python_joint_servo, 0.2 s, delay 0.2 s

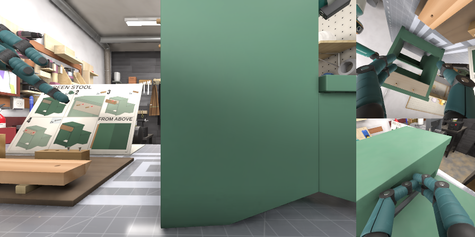R joints 94 48 -36 86 -74 65 -107, 554 22 1244, 22 86 -47, 97 -25 0, 0, tips 0 -2 142, 12 2 146, -12 1 145. L joints -7 71 57 119 -51 83 80, 323 348 1143, 40 -74 -53, 69 63 -35, 84, tips 0 54 146, 12 -48 147, -12 -48 147. Torso joints 460. Base. Head 25 0. Camera 189 37 1079, 91 42 0, 42 -91 0
right.servo_j([1.646, 0.846, -0.632, 1.509, -1.298, 1.128, -1.863])
right.gripper.move(0.000)
right.move_thumb(0.000, -0.002, 0.142)
right.move_index(0.012, 0.002, 0.146)
right.move_middle(-0.012, 0.001, 0.145)
left.servo_j([-0.121, 1.244, 1.002, 2.080, -0.886, 1.451, 1.402])
left.gripper.move(0.084)
left.move_thumb(0.000, 0.054, 0.146)
left.move_index(0.012, -0.048, 0.147)
left.move_middle(-0.012, -0.048, 0.147)
torso.move(0.460)
base.move(0.000, 0.000, 0.000)
head.move(0.438, 0.000)

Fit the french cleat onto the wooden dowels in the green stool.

right.servo_j([1.652, 0.840, -0.639, 1.514, -1.303, 1.125, -1.853])
right.move_thumb(0.000, -0.005, 0.143)
right.move_index(0.012, -0.001, 0.145)
right.move_middle(-0.012, 0.000, 0.145)
left.servo_j([-0.162, 1.322, 1.054, 2.045, -0.975, 1.642, 1.264])
left.gripper.move(0.085)
left.move_thumb(0.000, 0.052, 0.145)
left.move_index(0.012, -0.050, 0.147)
left.move_middle(-0.012, -0.050, 0.147)
head.move(0.436, 0.001)
